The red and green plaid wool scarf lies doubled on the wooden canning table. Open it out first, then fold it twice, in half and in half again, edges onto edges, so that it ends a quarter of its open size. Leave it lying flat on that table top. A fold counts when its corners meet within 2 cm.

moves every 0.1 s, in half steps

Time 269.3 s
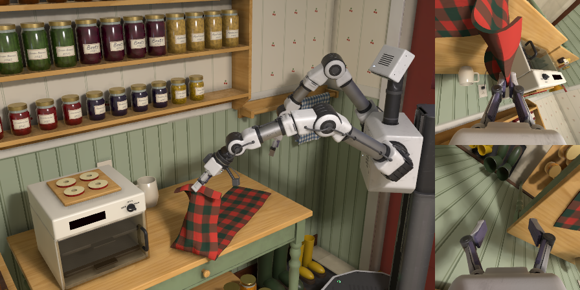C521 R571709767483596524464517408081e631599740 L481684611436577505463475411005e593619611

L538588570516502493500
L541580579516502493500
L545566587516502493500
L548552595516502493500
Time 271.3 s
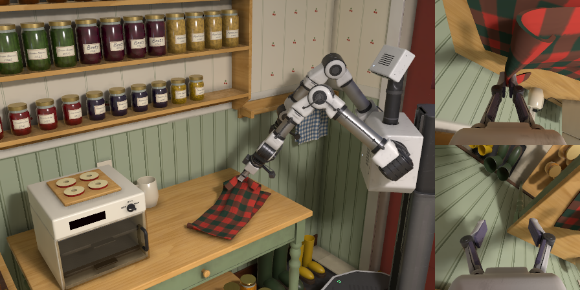C521 R571709767483596524464517408081e631599740 L528718703456577547460530413004e603615669

L524586549
L514580533510504498500
L510566519
L508550512
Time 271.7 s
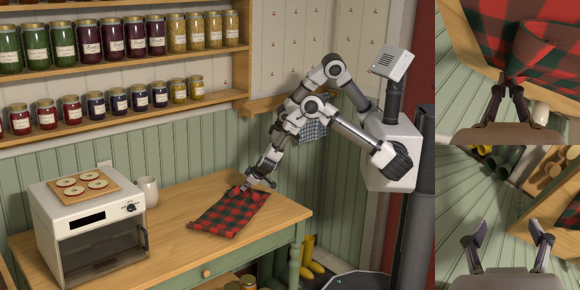C521 R571709767483596524464516408081e631599740 L530733709459575551459535416004e598626674

L505528507
hold
hold
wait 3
L501498498
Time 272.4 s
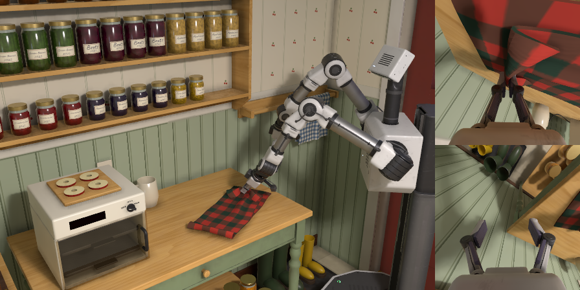C521 R571709767483596524464516408081e631599740 L530735710459575552459535416004e596629675

L498498496
hold
hold
hold
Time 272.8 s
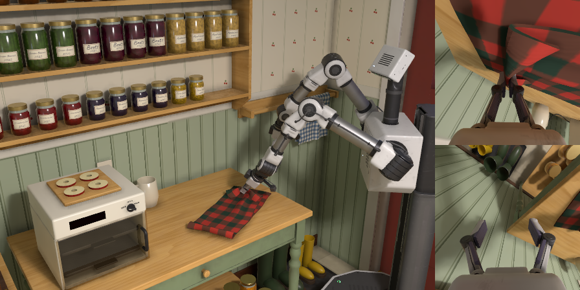C521 R571709767483596524464516408081e631599740 L530735710459575552459535416004e596629674

L509492510507502495500
L516486524510502491500
L520494532513504487500
L518506531513504487525
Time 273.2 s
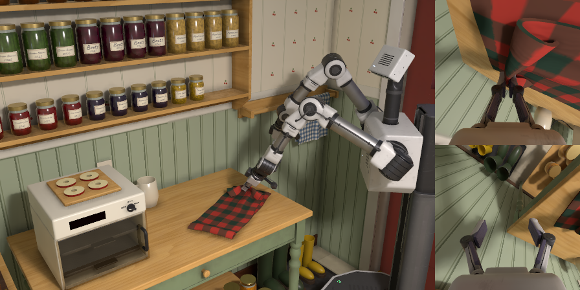C521 R571709767483596524464516408081e631599740 L532734714464574556460542419006e597628675

L513500519509504489500
L505482504505502494540
L498472493503502497537
L495476491501502498540
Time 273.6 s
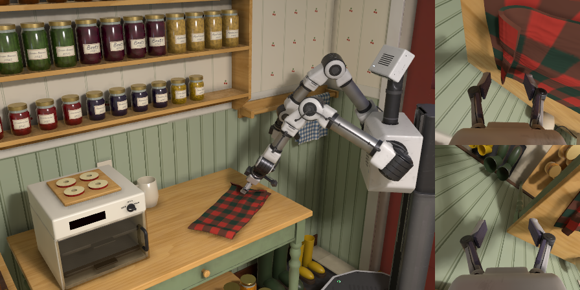C521 R571709767483596524464516408081e631599740 L532731715468574559461546421069e597628675

L491488495503502497525
L491500498504502495500
L498512506506502492500
L505514512508502491500
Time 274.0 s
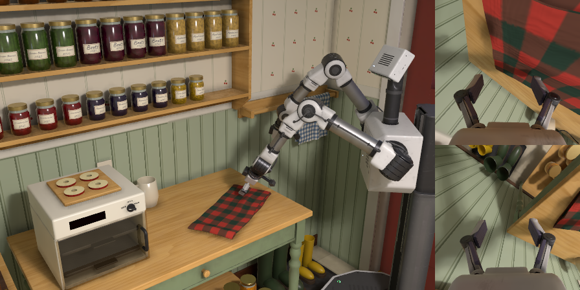C521 R571709767483596524464516408081e631599740 L531732715471573562462550422090e595629672

L518508531510504488500
L528500547512506486500
L537496562515508482500
L537492565518510478500
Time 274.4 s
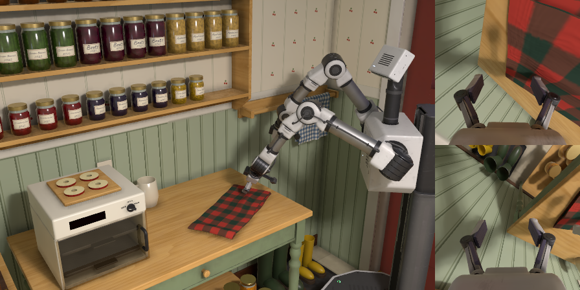C521 R571709767483596524464516408081e631599740 L536733724481571568464560428090e595632675

L535488561519510477500
L532482550519512477500
L523464535517510480500
L514446514512508486497
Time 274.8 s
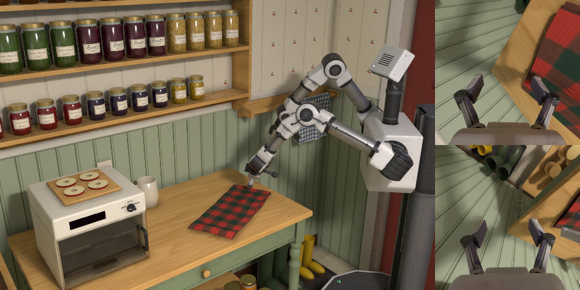C521 R571709767483596524464516408081e631599740 L541728733495565576469572437090e595635678

L499438489499508494500
L488442464487508500496
L474448437480508502500
L465456414477506502500
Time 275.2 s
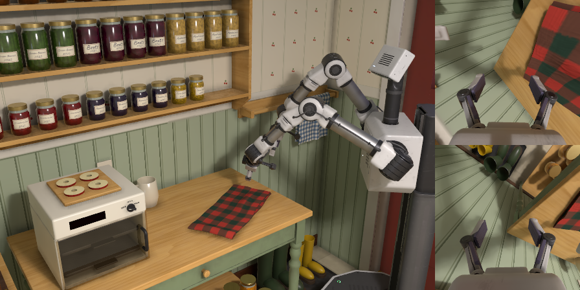C521 R571709767483596524464516408081e631599740 L538718726499570571467567433085e596628673

L455474395476506504500
L451492387476506504495
L448508384476506504500
L448514384476504504500
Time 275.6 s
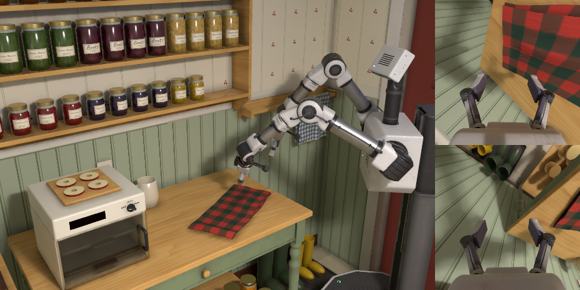C521 R571709767483596524464516408081e631599740 L528716705500580560463556426080e591625660

L450518382476504504500
L450518382475504502500
L448518381475504502500
L448518384476504504500
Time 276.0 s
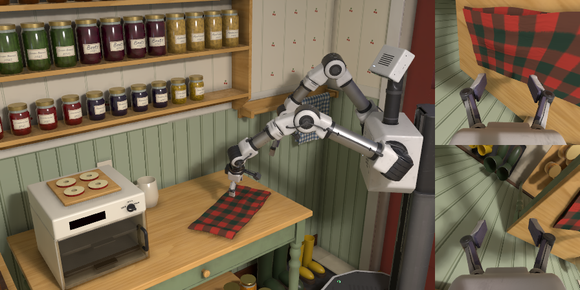C521 R571709767483596524464516408081e631599740 L518720683500588548460544420080e585630648

L457514404479502503500
L468510426483502502500
L475506440486502501500
L476506441487502503500
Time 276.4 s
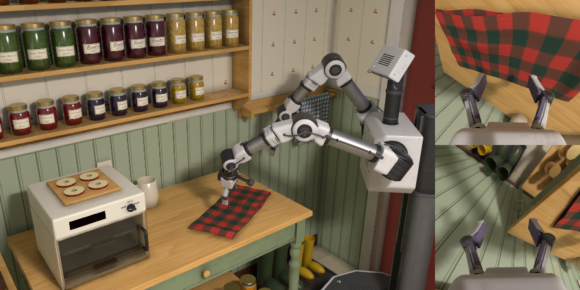C521 R571709767483596524464516408081e632599740 L511722668500592539458535416080e582635640

L475508443487500503500
L475508443489500501500
L475508443489502501500
L475510440489502501500
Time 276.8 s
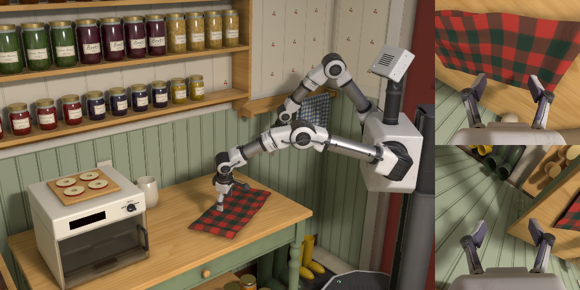C521 R571709767483596524464517408081e631599740 L505723657500595532457529414080e579641636

L469518428485502503500
L464528418482500503500
L466534419480500502500
L473534433483502502500
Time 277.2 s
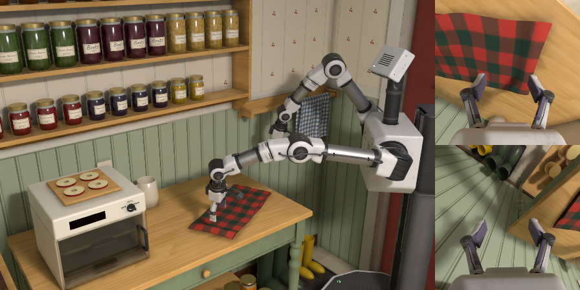C521 R571709767483596524464517408081e632599740 L498729643499598522456519412080e576653631

L485522459487502503500
hold
hold
hold
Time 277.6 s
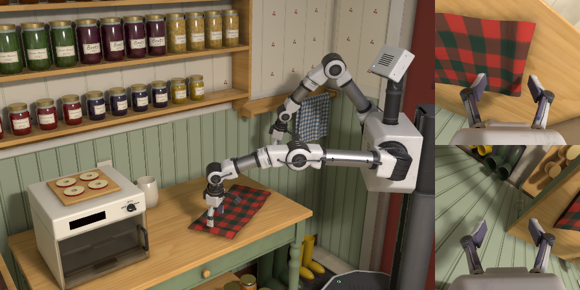C521 R571709767483596524464517408081e632598740 L496731639499598518456515412080e575660630

hold
hold
hold
L507498504
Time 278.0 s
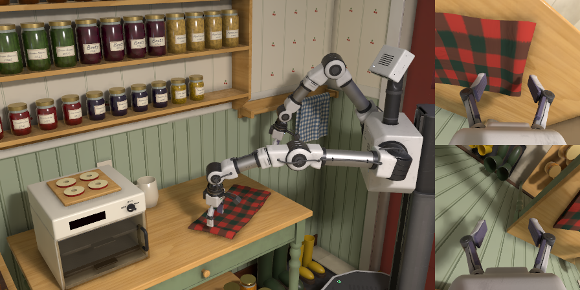C521 R571709767483596524464517408081e632599740 L496731639498598518456515412080e575660630

hold
hold
hold
hold
L504516501499500502500
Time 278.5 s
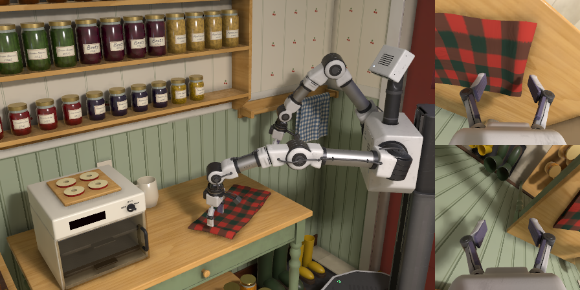C521 R571709767483596524464517408081e632599740 L497731639498598518456515412080e575659630

L503534500496502505500
L500546500495504506500
L500544500495504506500
L500536500495502506500
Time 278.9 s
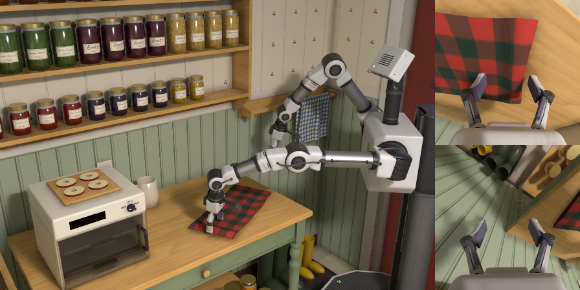C521 R571709767483596524464517408081e632599740 L496740639496599515453511412080e574663631

L503528500495502506500
L503516500
L506510502499502502484
L508500506
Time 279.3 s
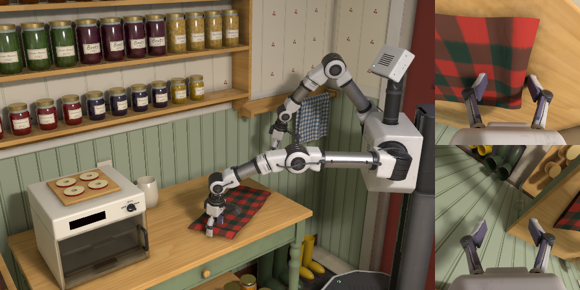C521 R571709767483596524464517408081e632599740 L495743639493599513452508413071e574664631

L511494515500500500471
L515496520
L516496521500500500490
L515496520500500500490
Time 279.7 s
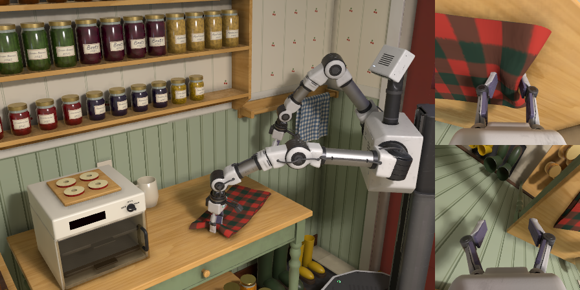C521 R571709767483596524464517408081e631599740 L497741642493599513452508413040e575660633

L515496520500500500490
L515496520500500500490
L515496520500500500490
L515498520500500500490
